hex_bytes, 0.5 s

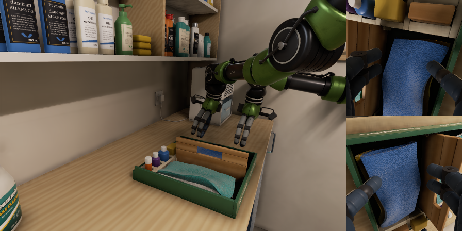R 248 282 673, -29 90 -33, -41 -43 -80, 60, tips 0 -39 145, 12 38 146, -12 38 146. L 109 281 752, -37 88 -29, 38 42 82, 60, tips 0 39 145, 12 -37 147, -12 -37 147. Base. Camera 386, 1 27 96, 100 -2 0

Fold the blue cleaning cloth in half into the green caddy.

7D686F6A88307B47ED86080080080080080080080080080084D7856AB7B8807811857800800800800800800800800800800800800
